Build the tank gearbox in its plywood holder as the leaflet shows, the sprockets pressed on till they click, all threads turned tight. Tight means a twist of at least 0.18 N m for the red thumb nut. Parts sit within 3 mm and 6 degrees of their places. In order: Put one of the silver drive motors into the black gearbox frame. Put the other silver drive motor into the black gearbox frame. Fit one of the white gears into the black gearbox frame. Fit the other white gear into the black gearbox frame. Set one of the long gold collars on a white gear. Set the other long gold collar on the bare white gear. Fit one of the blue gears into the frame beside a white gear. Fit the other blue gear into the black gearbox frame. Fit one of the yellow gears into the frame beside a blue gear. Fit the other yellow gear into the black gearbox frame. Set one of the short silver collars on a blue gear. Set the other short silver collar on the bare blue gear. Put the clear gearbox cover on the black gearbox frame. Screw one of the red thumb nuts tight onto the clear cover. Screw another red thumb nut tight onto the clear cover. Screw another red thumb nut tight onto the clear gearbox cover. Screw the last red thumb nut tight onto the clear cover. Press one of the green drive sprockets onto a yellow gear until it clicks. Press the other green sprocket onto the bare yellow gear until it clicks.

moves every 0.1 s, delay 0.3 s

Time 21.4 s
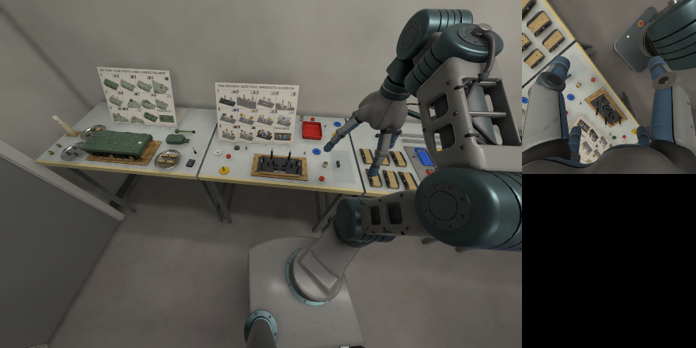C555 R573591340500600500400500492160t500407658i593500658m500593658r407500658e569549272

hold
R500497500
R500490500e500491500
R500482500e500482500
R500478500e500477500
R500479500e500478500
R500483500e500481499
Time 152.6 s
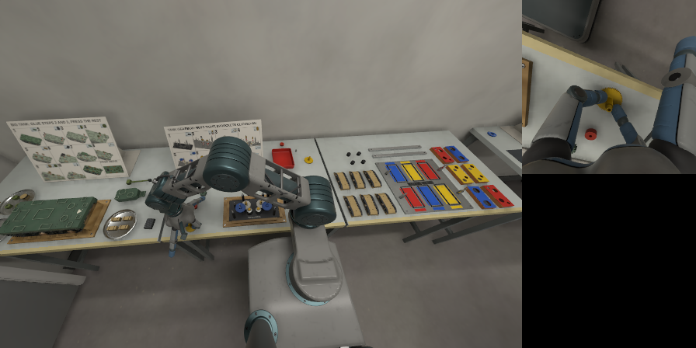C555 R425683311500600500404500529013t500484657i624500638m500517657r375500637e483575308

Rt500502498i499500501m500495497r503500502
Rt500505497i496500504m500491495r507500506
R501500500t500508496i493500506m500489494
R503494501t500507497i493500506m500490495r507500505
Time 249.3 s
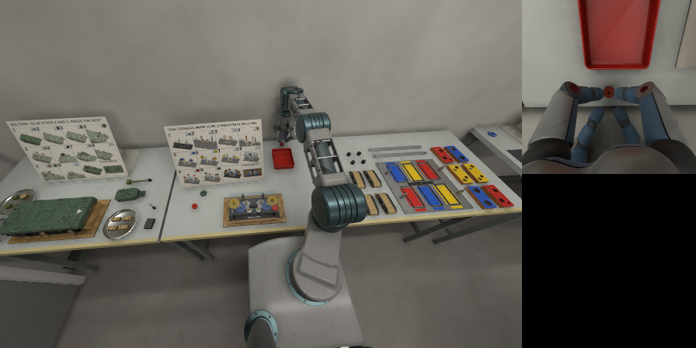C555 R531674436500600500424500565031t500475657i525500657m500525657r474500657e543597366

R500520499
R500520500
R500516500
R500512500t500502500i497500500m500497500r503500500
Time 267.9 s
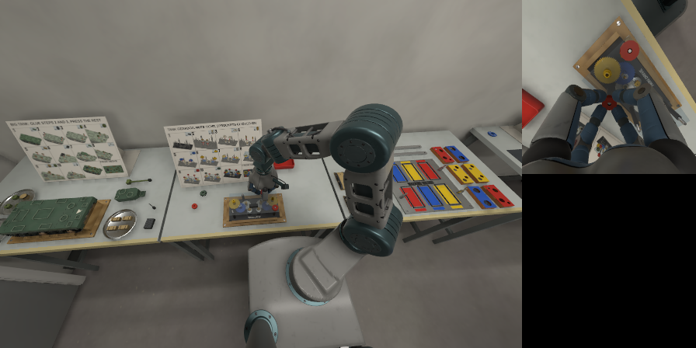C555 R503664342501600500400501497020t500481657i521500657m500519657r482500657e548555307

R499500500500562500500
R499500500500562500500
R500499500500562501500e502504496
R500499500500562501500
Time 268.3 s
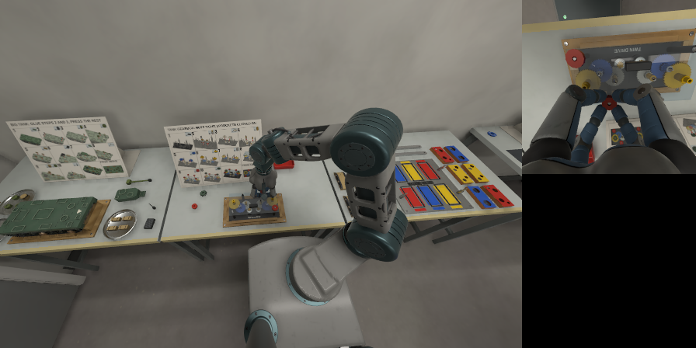C555 R503664342501600500436500577020t500481657i521500657m500519657r482500657e548556306

R500499500500562500500m499488494r511501495
R500499500500563500500m499487494
R500499501500563500500m499487494
R500499500501562500500m498488494r511501495e501504495
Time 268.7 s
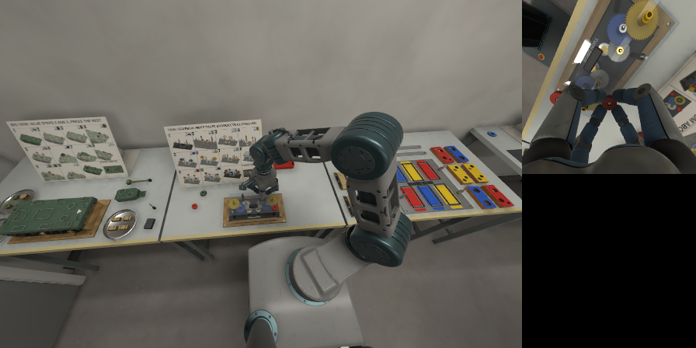C555 R503664342500600500531500595019t500481657i521500657m500519657r482500657e548557305

R500499500501562500500i490501495m498488494r511501495
R500499500500562500500i490501496m498487494r511501495
R500499501500562500500t500505498i495500498m499494497r505500497
R500499501500562500500t500500499i499500500m500499500r499500500
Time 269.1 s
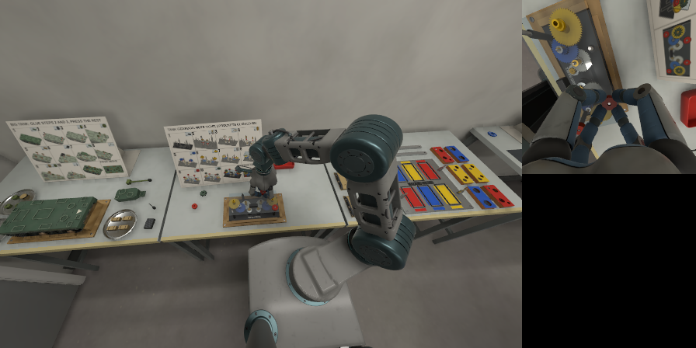C555 R503664342500600500594500535020t500481657i521500657m500519657r482500657e548558304

Rt500498500i502500500m500502500r498500500
R500499501500488500500t500496500i504500500m500504500r496500500
R500499500500452500500t500496500i505500500m500505500r496500500e501499499
R500500500500439500500i502500500
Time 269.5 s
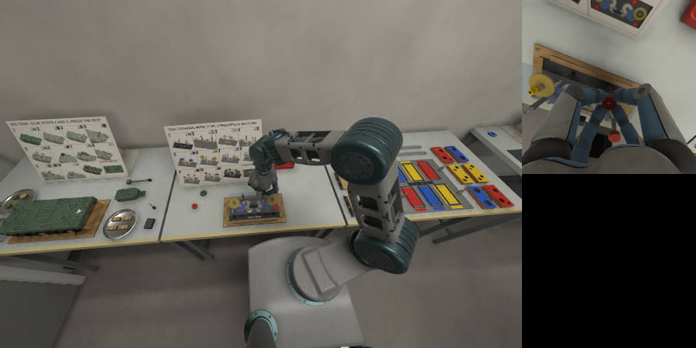C555 R503664342500600500592500460023t500479658i522500657m500521658r479500658e549559304

R501500499500438500500t500497500r497500500
R500500500500438500500i500500501
R500501500500438500500t500499500
R500500500500437500500i501500500
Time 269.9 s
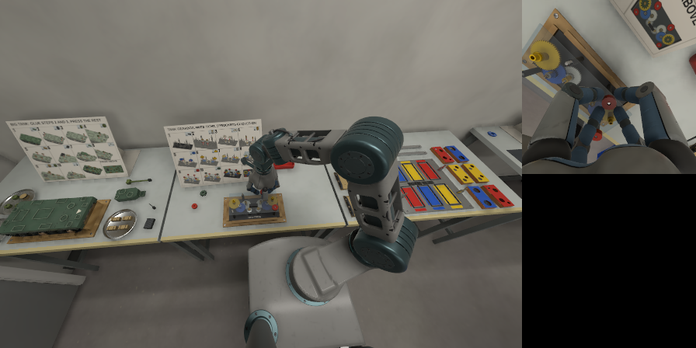C555 R503664342500600500594500535031t500475658i525500657m500525658r476500658e549558304

R500500500500437500500e500499501
R500500500500438500500
R500500499500438500500
R500500500500438500500
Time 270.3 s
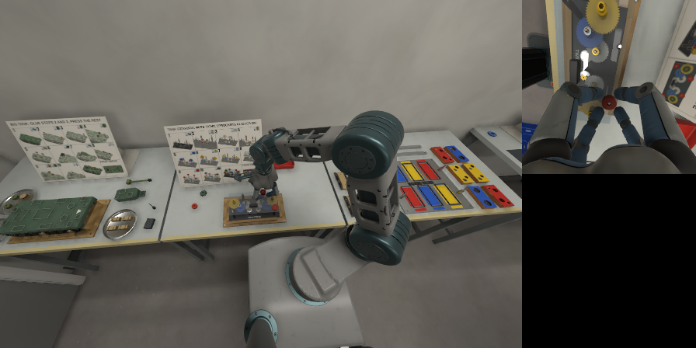C555 R503664342500600500541500591033t500474658i525500658m500526658r475500657e548557305

R500500501500438499500
R500500500500438499500e498500501
R500500500500438500500
R500500500500438500500
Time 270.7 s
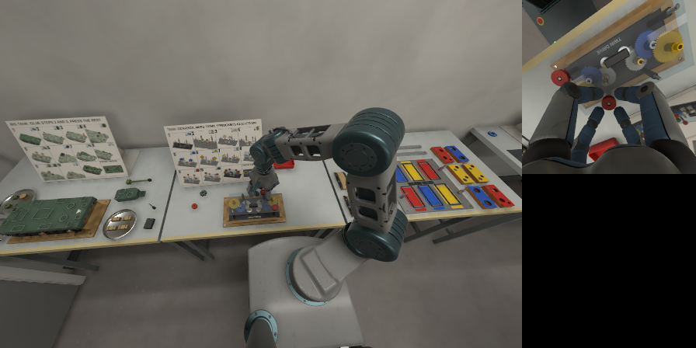C555 R503664342500600500444500583033t500474658i526500657m500526658r474500657e548555307

R500500500500438500500
R500500500500438500500
R500500499500438500500
R500500500500438500500e500500500
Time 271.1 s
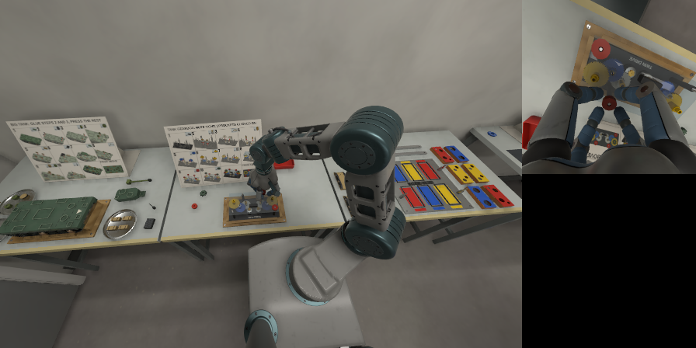C555 R503664342500600500402500519033t500474658i526500657m500526658r474500657e548555307

R500500500501438500500
R500499500501438500500
R500499500500438499500t500502499i497500499m500496498r503500499
R500500501500438499500t500506498i493500498m500491497r508500497
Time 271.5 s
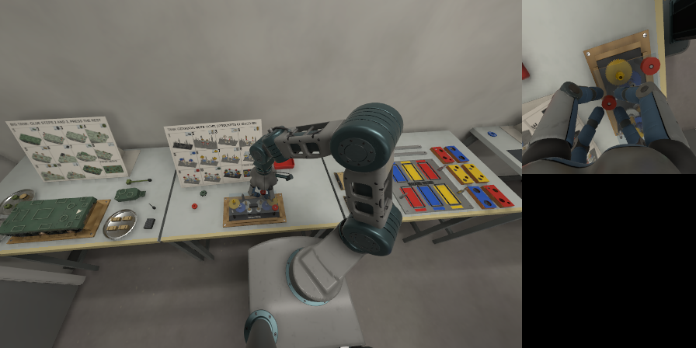C555 R503664342500600500424499436033t500474658i526500657m500526658r474500657e548554308

R500500500500438500500t500505500i496500500m500495500r505500500
R500500500500438500500i497500501e501499499
R500500500500451500500t500498501i502500501m500502501r498500501
R501500500500475500500t500501499i497500498m500496498r502500498
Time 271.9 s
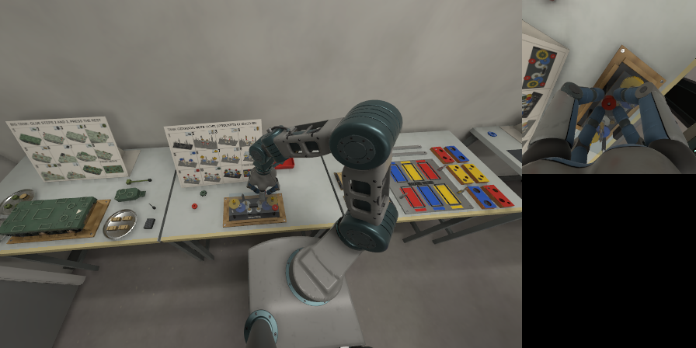C555 R503664342500600500514500401024t500478656i522500656m500521656r479500656e547553309

R500500500t500504497i492500496m500492496r507500496
Rt500509497i487500495m500487495r513500495
Rt500505499i493500498m500492497r508500498
R500499500500504500500t500504499r507500498
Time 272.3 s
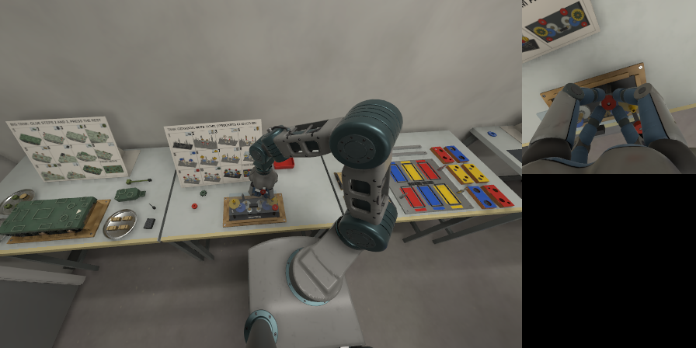C555 R503664342500600500555500417022t500479656i521500656m500520657r479500656e547553309

R500500500500524500500i493500497m500492497r507500497
R500500500500547500500
R500500500500559500500t500505498i492500496m500491496r509500496
R500500500500561500500t500506497i491500496m500490495r510500495e502502497
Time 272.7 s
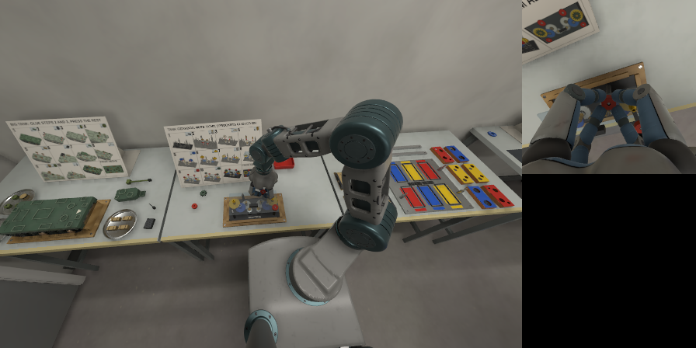C555 R503664342500600500544500410021t500480657i520500657m500519657r480500657e547553309

R500500500500562500500i490500495m500489494r511500495
R500500500500562500500
R500500500500562500500m500489495
R500499500500562500500e501503497
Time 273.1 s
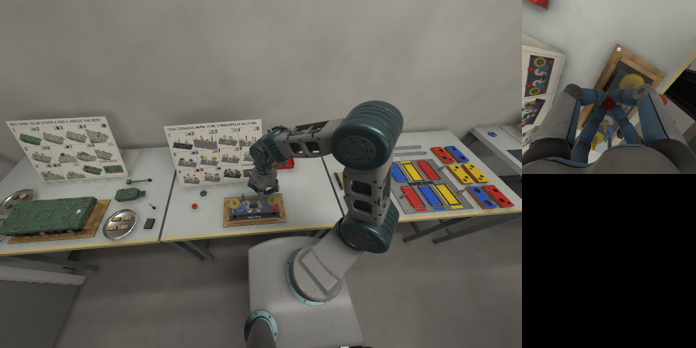C555 R503664342500600500460500408020t500480657i520500656m500519657r480500657e548554308

R500500500500562500500
R500500500500561500500
R500500500500561500500
R500499500500562500500
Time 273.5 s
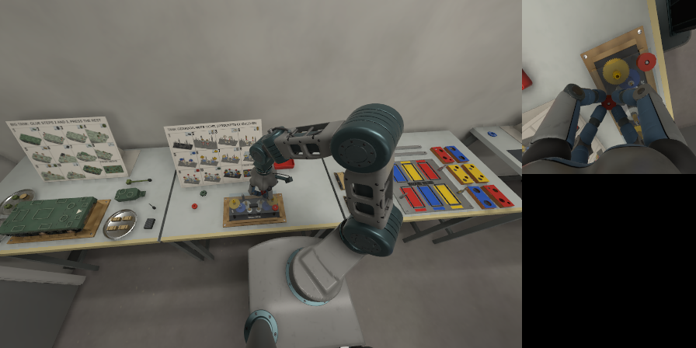C555 R503664342500600500403500474020t500480656i519500656m500519657r480500657e548555307

R500499500500562500500e501504497
R500500500500561500500
R500499500500561501500
R500500500500561501500
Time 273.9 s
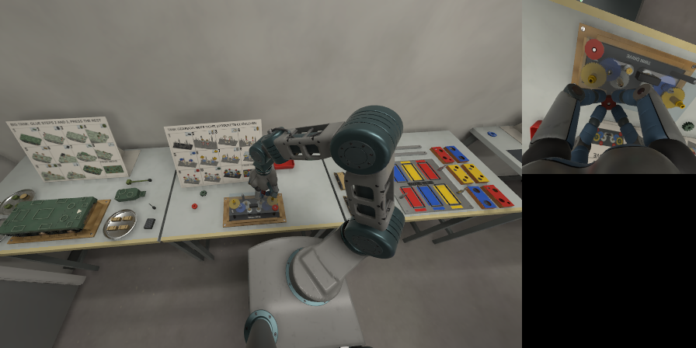C555 R503664342501600500419500558020t500480656i519500656m500519657r481500657e548556306

R500499500500562500500
R500499500500562500500e500504497
R500500500500562501500
R500499500500561501500
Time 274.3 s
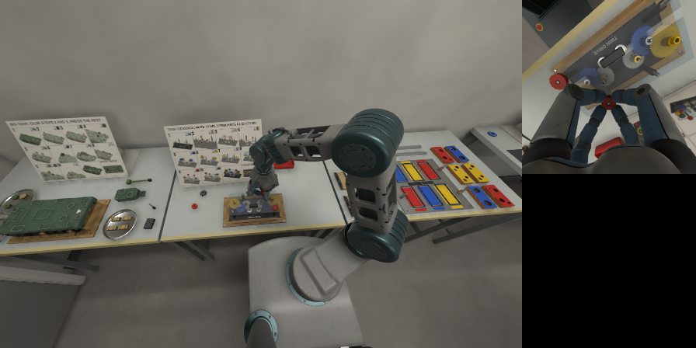C555 R503664342500600500494500600020t500480656i519500656m500519657r480500657e548556306

R500499500500561500500
R500499500500562500500
R500499500500562500500e501504496
R500499500500561500500t500504498i493500497m500492496r508500496
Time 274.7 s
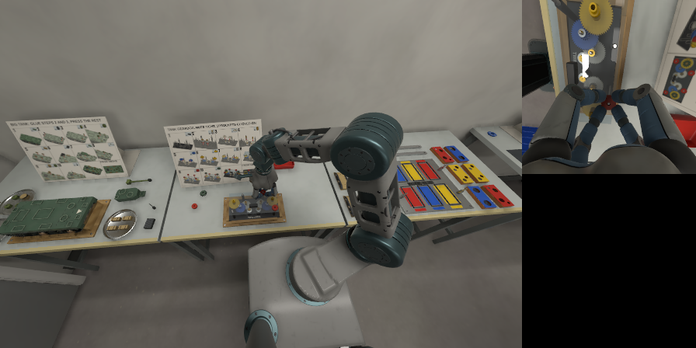C555 R503664342500600500565500576020t500480656i519500656m500519657r480500657e548557305

R500499500500561500500t500502500i497500499m500497499r503500499
R500499500501554500500t500499500i501500500m500501500r499500500
R500499500501513500500t500497500i503500500m500503500r497500500
R500500500500467500500i503500500m500503500r497500500e501500499
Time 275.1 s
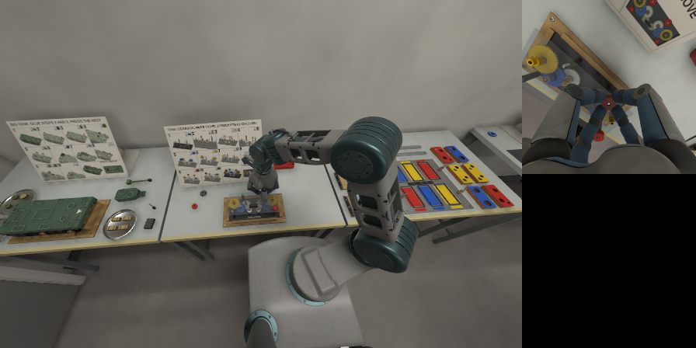C555 R503664342500600500599500486021t500480657i520500656m500519657r480500657e548559304

R500500500500442500500t500498500
R500500500500438500500m500503500r498500500
R500500500500438500500t500498500i502500500r498500500
R500501500499438500500m500502500r498500500
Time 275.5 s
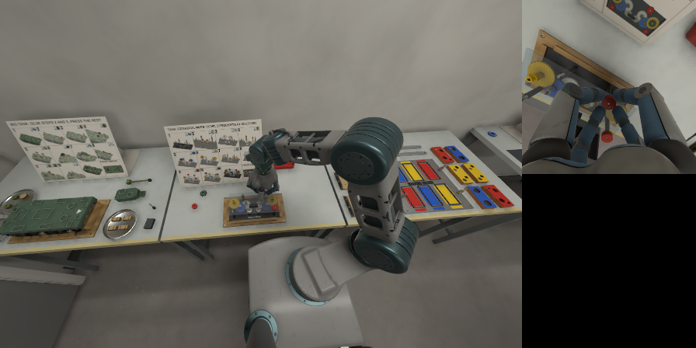C555 R503664342500600500600500509027t500477657i523500657m500522657r477500657e549558304

R500500500500437500500i502500500m500502500
R500500500500437500500t500499501i502500501e500499501
R500500500500438500500
R500500500500438500500
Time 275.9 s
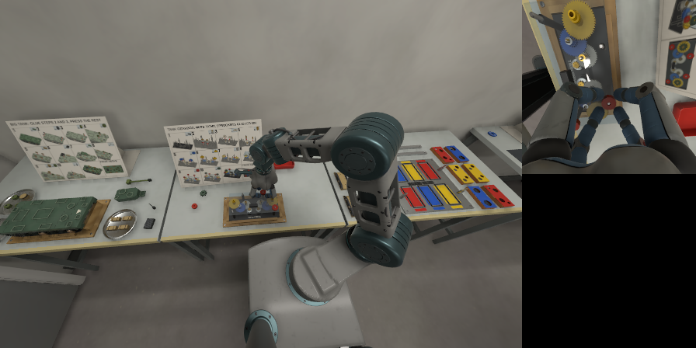C555 R503664342500600500555500584031t500475657i524500657m500525657r475500657e548557305

R500500500500438500500
R501500500500438499500
R500500500500438499500
R499500500500438500500e499500500
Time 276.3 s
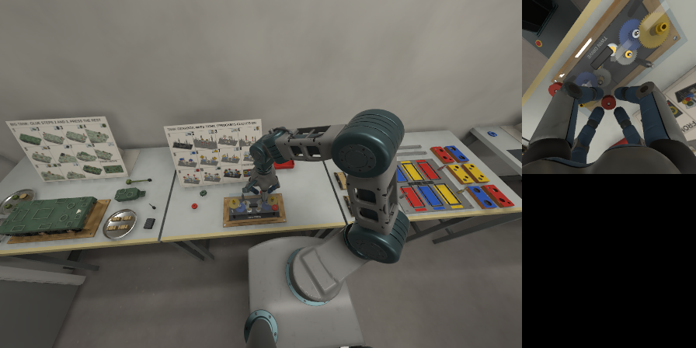C555 R503664342499600500480500598032t500474658i526500657m500526657r475500657e548556306

R500500500500438500500
R501499499500438500500
R500500500500438500500
R499500501500438500500
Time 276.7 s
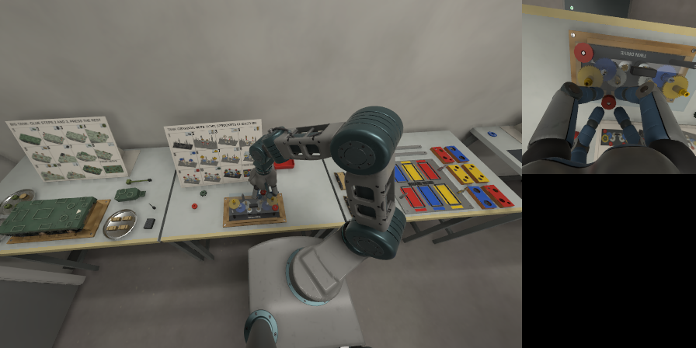C555 R503664342500600500406500535032t500474658i526500658m500526657r475500657e548556307

R500500500501438500500
R500500500501438500500e500500499
R500500500500438500500
R501499500500438499500t500501500i499500500
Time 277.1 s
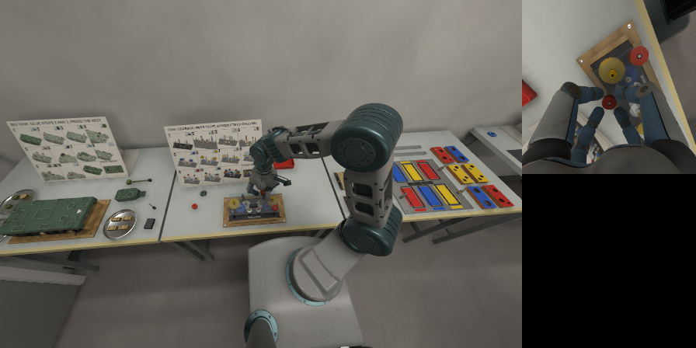C555 R503664342500600500414500448032t500474658i526500658m500526657r475500657e548554308

R500500500500438499500t500504498i494500498m500495498r505500498
R500500500500438500500t500505500i495500500m500496500r504500500
R500500499500437500500t500505500i495500500
R500500500500446500500i497500501m500498501r502500501e501502498
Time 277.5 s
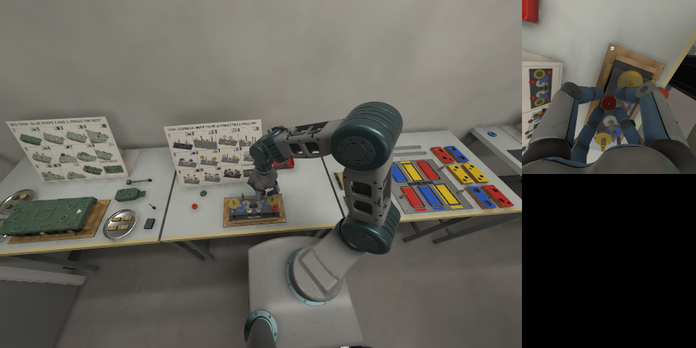C555 R503664342500600500487500401031t500475657i525500657m500525657r475500657e547554308

R500500500500488500500t500499500i496500500m500497500r498500500
R500500500500533500500t500499500i495500500m500496500
R500500500500557500500i500500499m500496500r497500500
R499500500500562500500t500503499i497500498m500498499r503500499
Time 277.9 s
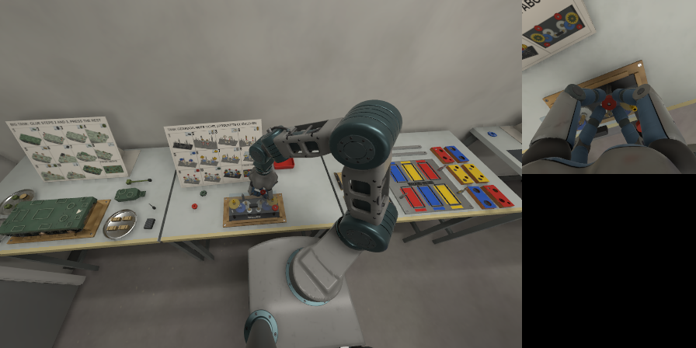C555 R503664342500600500547500412023t500479658i520500658m500521657r478500657e547554308

R500500499501562500500t500506497i492500496m500493496r508500497
R500500500500562500500t500508496i487500494m500489494r513500495
R499500500500563500500t500508496m500488494
R499500501500563500500t500507497e501503497
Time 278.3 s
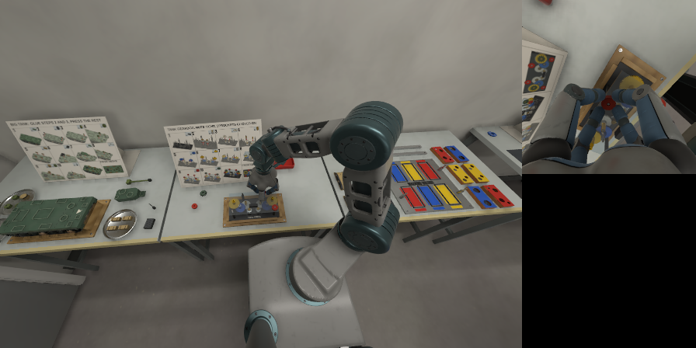C555 R503664342500600500465500406022t500479657i519500657m500520657r478500657e547554308

R500499501500562500500
R500499501500562501500
R500500501500562500500m500489495
R500499501500563500500
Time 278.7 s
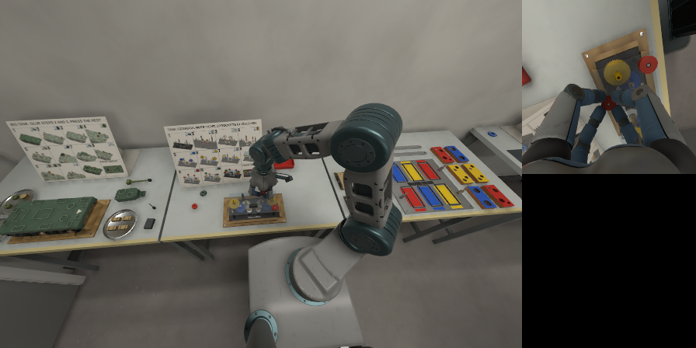C555 R503664342500600500405500469020t500480656i518500657m500520657r479500656e548555308

R500499501500563500500e501504497
R500499501500562500500
R501499501500562500500
R501499501500562500500
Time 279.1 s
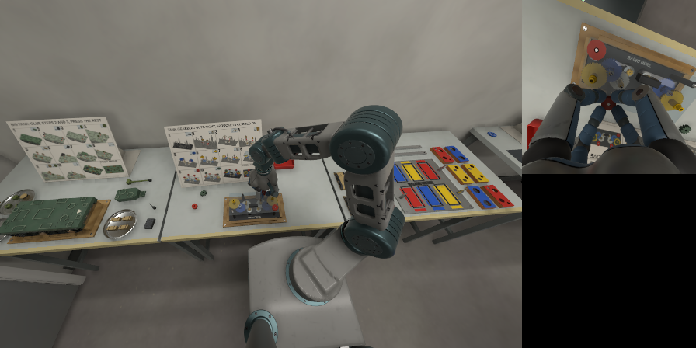C555 R503664342500600500417500555020t500480657i518500657m500520657r479500656e548556307

R501499501501563500500
R501499500501563500500e502503495
R501499500500562500500
R501499500500562501500
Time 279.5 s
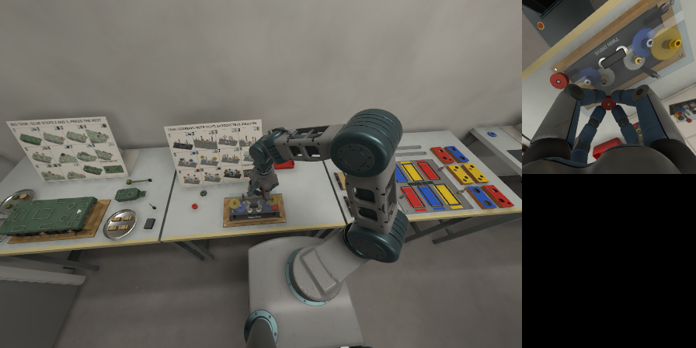C555 R503664342500600500491500600020t500480657i518500657m500520657r479500656e548556306

R501499500500562501500
R501499500500563500500
R501499500500563500500e500505496
R501500500500562500500
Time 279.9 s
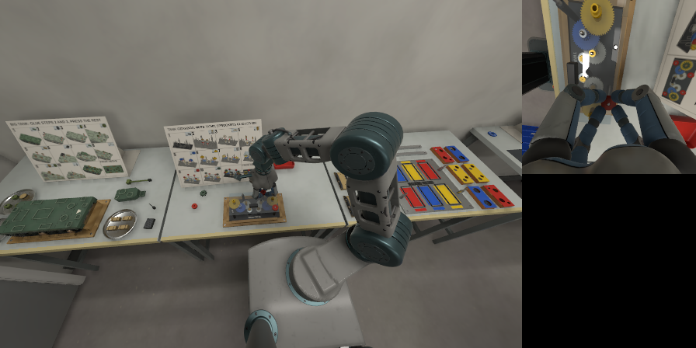C555 R503664342500600500572500569020t500480657i518500657m500520657r479500657e549557305

R501499499500562500500t500505498i490501496m501492497r510501496
R500500499500558500500i492501496m501493497r508501496
R500500500500538500500t500505498i490501495m501492496r508501496
Rt500504499i491501496m501493497r507501497
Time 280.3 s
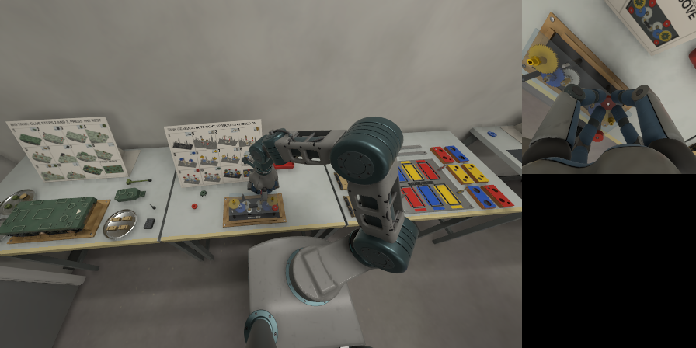C555 R503664342500600500599500487020t500481657i518500657m500519657r480500656e548559304

R500500500500503500500t500505498i490501495m501492496r508501496
Rt500506498i488501495m501491496r510501496
Rt500507497i488501494m501490495r511501495
R500500500500500500500t500503499i494501498m500495498r505501498
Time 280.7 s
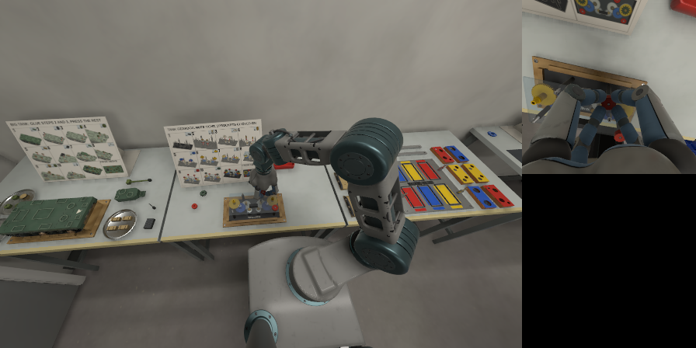C555 R503664342500600500589500455020t500480657i518500657m500520657r479500656e549559304

R500500500500498500500t500499500i501500500m500501500r499500500
R500500500500485500500t500497500i502500500m500502500r498500500
R500500500500464500500t500497500i503500500m500503500r497500500
R500500500500449500500e500499500
R500500500500443500500r499500500
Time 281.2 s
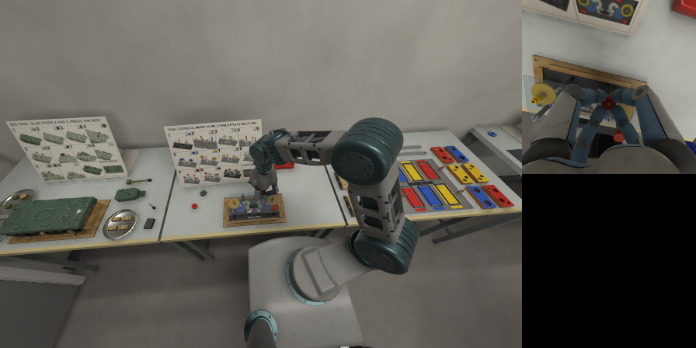C555 R503664342500600500593500463023t500479657i520500658m500521657r478500657e549559304

R500500499500454500500t500504500i495500500m500496500r503500501
R500500500500475500500i495500500r503500501
Ri495500500r503500501
R500500500500500500500t500501500i498500499m500499500r501500500
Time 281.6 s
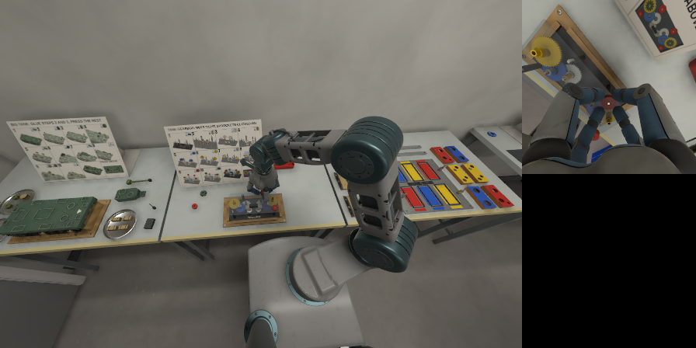C555 R503664342500600500594500534025t500478657i521500658m500522657r477500657e548558304

R500500500500507500500t500505497i491500495m500492496r508500496
R500500500500516500500t500510495i483500491m500485492r515500492
R500500500500522500500t500513493i479500488m500480489r520500489
R500499500500524500500
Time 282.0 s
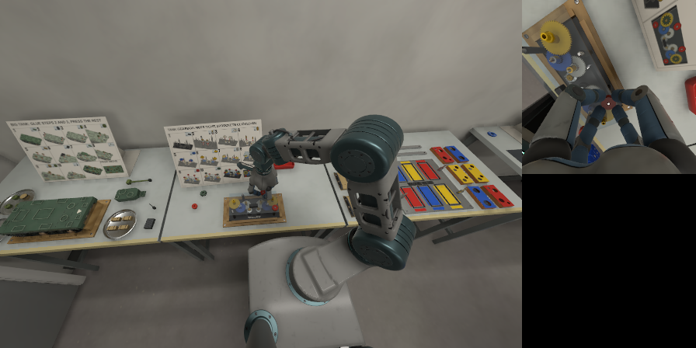C555 R503664342500600500593500537021t500480657i519500658m500520657r479500658e548558304

R500499500500520500500
hold
hold
hold
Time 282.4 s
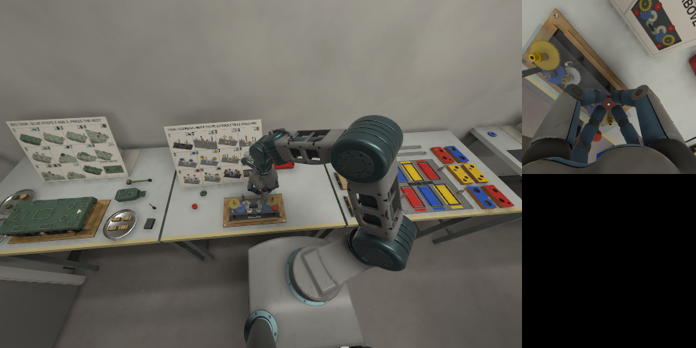C555 R503664342500600500600500508019t500481656i518500657m500519657r480500657e548558304

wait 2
R500498499
hold
R500499499500502500500
R500499500
hold
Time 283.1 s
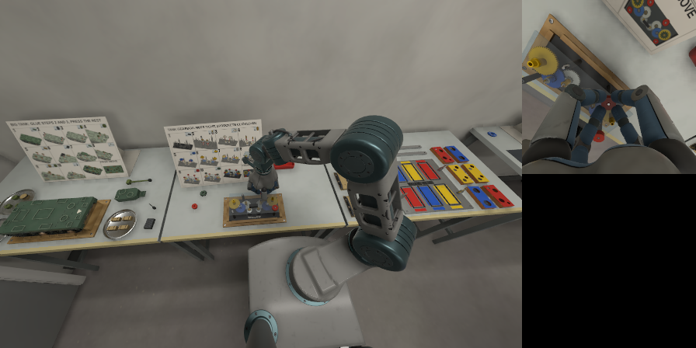C555 R503664342500600500600500507019t500481656i518500657m500519657r480500657e549558304

hold
Rt500506497i490500495m500490495r510500495
Rt500499500i501500500m500499500r501500500
Rt500498500i502500500m500502500r498500500
Rt500496500i504500500m500504500r496500500
hold
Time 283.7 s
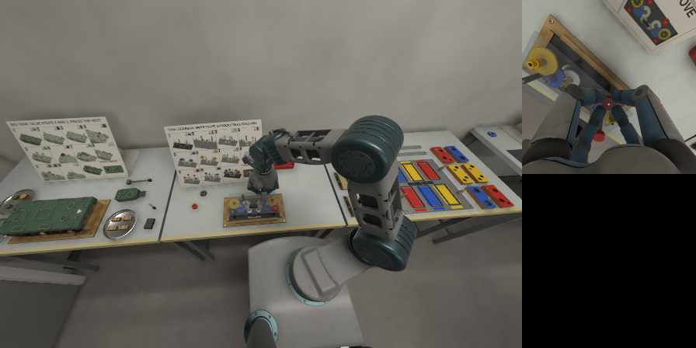C555 R503664342500600500600500506021t500480657i519500657m500520657r479500657e548558304

hold
Ri504500500m500502500
Rt500499500m500502500
R500496500
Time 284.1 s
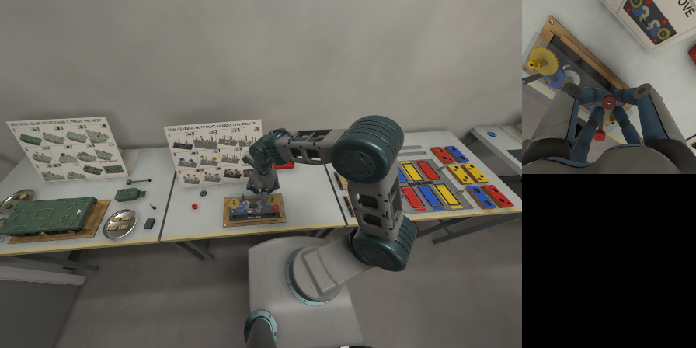C555 R503664342500600500600500505028t500476657i522500657m500524657r475500657e549558304

R500488500t500498500r499500500
R496479500500498500500t500499501
R488472499500496500500
R478477498500487500500e495500499
R469489497500473500500
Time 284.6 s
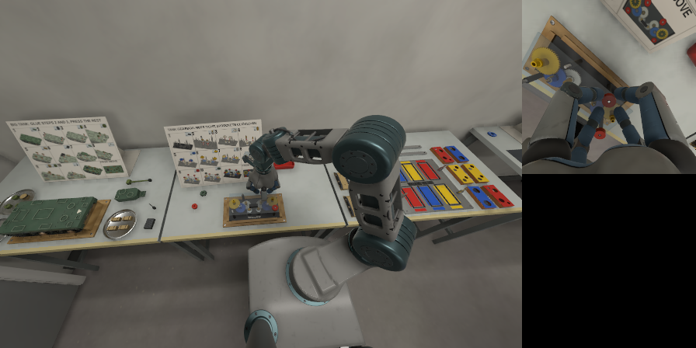C555 R503661342500600500600500505031t500475657i526500658m500525657r475500657e550557303

R464501496500463500500
R463507497500460500500
R464509497500460500500
R464509496500461500500
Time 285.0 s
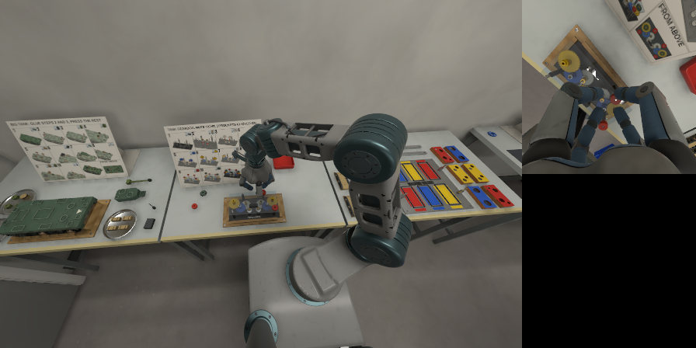C555 R492653341500600500595500532032t500474658i526500658m500525657r474500657e545557305

R463509496500461500500
R464509497500460500500e473513509
R464509497500460500500e473514508
R464509497500460501500e473514508
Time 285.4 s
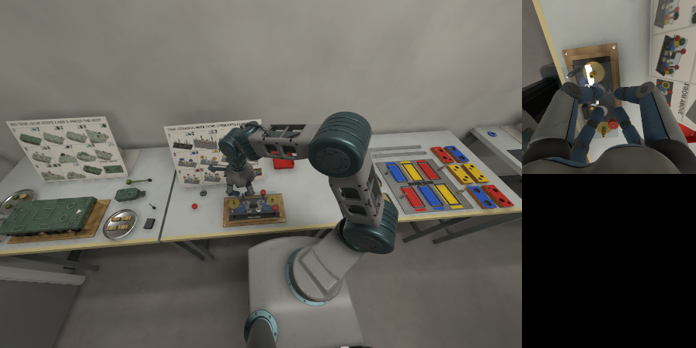C555 R479656340500600500567500574032t500474658i526500658m500525657r474500657e536560309

R464509497500460501500
R464509496500460500500
R464509496500460500500
R464509497500461501500
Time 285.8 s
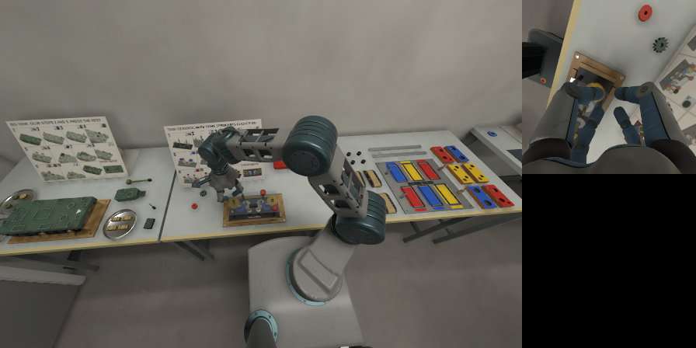C555 R462660338500600500508500600032t500474658i526500658m500525657r474500657e522567313

R464509497500461501500
R464508496501460501500
R464509496501460500500e470517502
R464509496500460500500e470520503
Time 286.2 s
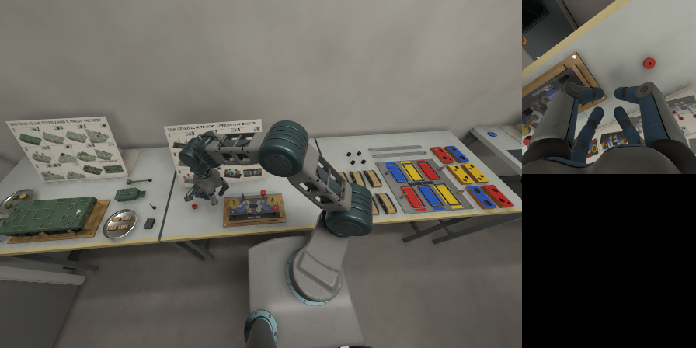C555 R449664337501600500459501591032t500474658i526500658m500525657r474500657e512571316

R466510497500465501500
R469511497500473501500
R477512498500483501500
R487512499500492500500
